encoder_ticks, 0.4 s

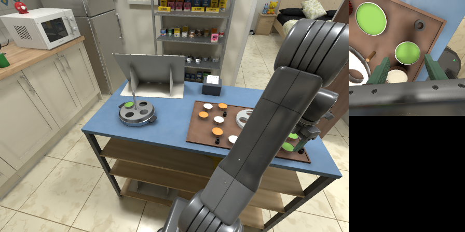R joints 23 41 79 0 61 33, 523 -269 60, 0 1 -100, -83 -56 -1, 66. Torso joints 406. Base. Camera -90 29 616, 70 28 -66, 37 -93 0
2313,2509,2946,2054,2737,2420,66,406,0,0,2048

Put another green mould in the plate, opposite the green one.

2316,2513,2947,2049,2731,2415,66,406,0,0,2048
